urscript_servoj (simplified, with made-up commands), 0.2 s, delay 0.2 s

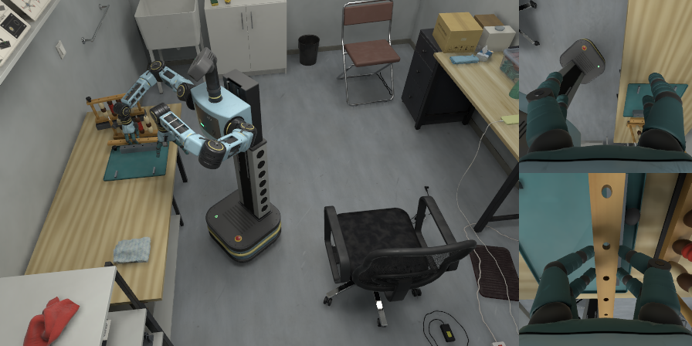R joints 38 96 -53 110 -91 74 -37, 372 -459 884, 1 0 -100, -60 -80 0, 26, tips 19 -20 131, 19 22 131, -19 22 131, -19 -20 131. L joints 114 27 -82 109 -63 100 50, 348 36 1126, 0 0 -100, 81 -59 0, 112, tips 19 66 131, 19 -66 131, -19 -66 131, -19 66 131. Torso joints 684. Base. Camera 784 1250 2262, -41 -54 -74, -76 65 -5
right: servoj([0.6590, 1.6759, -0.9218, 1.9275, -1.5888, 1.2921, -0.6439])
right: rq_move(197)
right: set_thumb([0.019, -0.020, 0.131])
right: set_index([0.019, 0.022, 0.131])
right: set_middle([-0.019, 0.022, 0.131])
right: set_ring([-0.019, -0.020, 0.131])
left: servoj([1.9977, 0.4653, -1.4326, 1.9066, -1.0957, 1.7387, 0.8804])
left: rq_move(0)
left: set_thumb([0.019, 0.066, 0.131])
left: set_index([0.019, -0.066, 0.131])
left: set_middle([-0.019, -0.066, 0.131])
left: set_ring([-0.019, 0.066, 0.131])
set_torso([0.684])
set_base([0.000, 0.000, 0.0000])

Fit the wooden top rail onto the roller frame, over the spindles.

right: servoj([0.7944, 1.9026, -0.9749, 1.8300, -1.3860, 1.3628, -0.9557])
right: rq_move(231)
right: set_thumb([0.019, 0.000, 0.122])
right: set_index([0.019, -0.009, 0.116])
right: set_middle([-0.019, -0.009, 0.116])
right: set_ring([-0.019, 0.010, 0.116])
left: servoj([1.9974, 0.4661, -1.4331, 1.9068, -1.0968, 1.7384, 0.8798])
set_base([0.000, 0.000, 0.0001])
